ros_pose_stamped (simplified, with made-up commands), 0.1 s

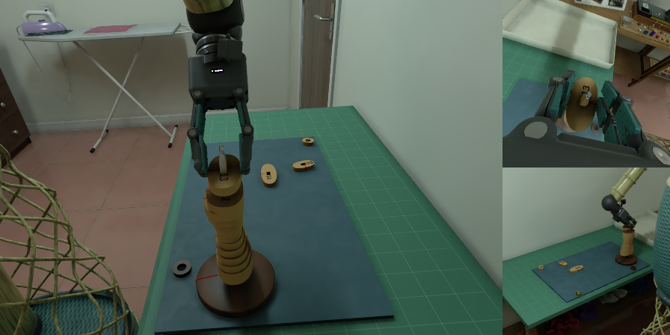R 638 -249 266, -3 -71 -70, -100 4 0, 45. Camera 653 -638 498, 5 84 -54, 99 -9 -5
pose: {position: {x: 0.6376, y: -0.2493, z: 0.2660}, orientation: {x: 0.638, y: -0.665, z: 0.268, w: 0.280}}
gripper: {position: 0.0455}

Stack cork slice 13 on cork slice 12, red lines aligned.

pose: {position: {x: 0.6371, y: -0.2489, z: 0.2477}, orientation: {x: 0.639, y: -0.665, z: 0.267, w: 0.278}}
gripper: {position: 0.0401}
